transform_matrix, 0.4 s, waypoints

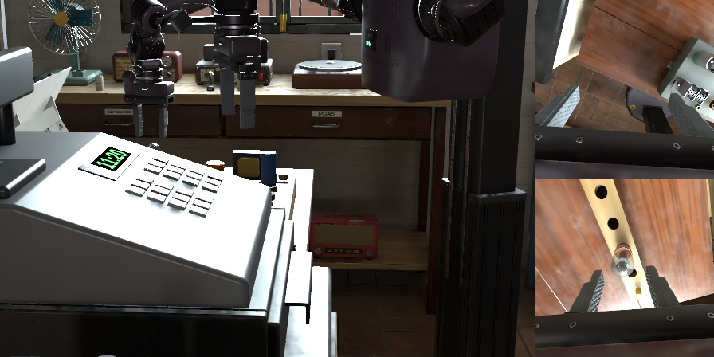R 515 -475 132, 0 1 -100, 81 -59 -1, 52. L 508 299 314, 0 0 -100, -2 -100 0, 110. Base. Camera 852 1579 561, -28 -92 -26, -96 29 0
right matrix: 0.589 0.808 -0.003 0.515 0.808 -0.589 0.008 -0.475 0.004 -0.007 -1.000 0.132; gripper: 0.052
left matrix: 1.000 -0.018 -0.001 0.508 -0.018 -1.000 0.003 0.299 -0.001 -0.003 -1.000 0.314; gripper: 0.110
base: 0.000 0.000 0.000

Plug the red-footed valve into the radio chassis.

right matrix: 0.589 0.808 -0.003 0.512 0.808 -0.589 0.008 -0.474 0.005 -0.007 -1.000 0.069
left matrix: 1.000 -0.018 -0.001 0.508 -0.018 -1.000 0.003 0.298 -0.001 -0.003 -1.000 0.314
